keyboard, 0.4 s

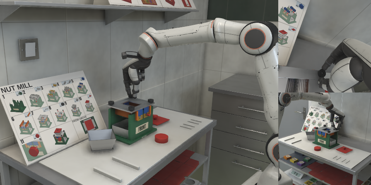R -28 357 1257, 1 100 3, -46 -2 89, 11, tips 17 46 175, 21 92 178, 9 64 89, -14 60 79, -32 59 72. Base. Camera 530, 0 27 96, 100 -2 0

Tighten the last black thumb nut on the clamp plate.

> d1 w2 q23 x4 index 1 -2 -1
